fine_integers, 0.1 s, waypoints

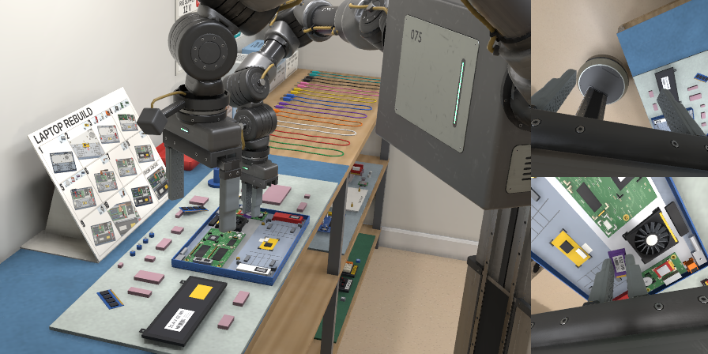R 263 -481 71, 1 0 -100, 49 -87 0, 17. L 530 123 371, 0 1 -100, 34 -94 -1, 110. Base. Camera 742 982 766, -31 -88 -37, -95 31 4
26340,-48064,7077,30392,7939,121,1688,53041,12307,37085,-30889,-5443,0,11000,0,0,0

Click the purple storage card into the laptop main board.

31926,-42963,6166,28197,13741,37,0,53086,12379,37002,-30951,-5264,31,11000,-2,-6,-1
